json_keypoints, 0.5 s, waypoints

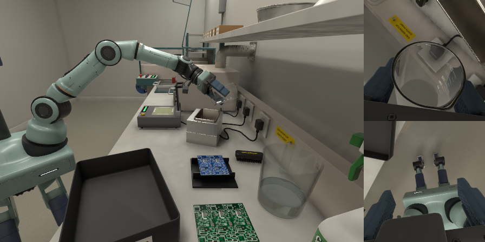R 297 7 350, 0 0 -100, 0 -100 0, 94. L 418 674 183, 85 18 -50, -50 58 -64, 74. Camera 800 53 375, -65 65 -39, 71 71 0
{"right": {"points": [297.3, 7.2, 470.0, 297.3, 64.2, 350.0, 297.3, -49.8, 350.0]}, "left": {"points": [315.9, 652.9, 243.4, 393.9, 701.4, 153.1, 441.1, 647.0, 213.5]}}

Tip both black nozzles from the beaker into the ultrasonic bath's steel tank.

{"left": {"points": [315.1, 647.0, 245.1, 397.7, 699.5, 164.0, 435.5, 636.9, 205.5]}}
